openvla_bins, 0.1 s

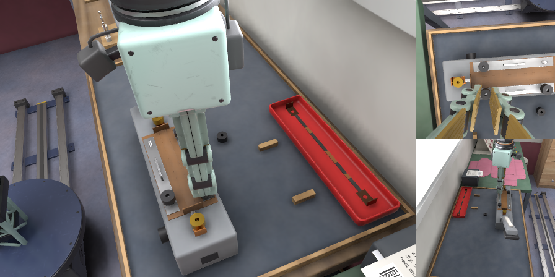R -9 48 450, 11 68 72, -14 -71 69, 18. Camera 1245, -11 -68 -72

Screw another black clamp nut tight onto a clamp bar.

128 128 128 129 137 138 48
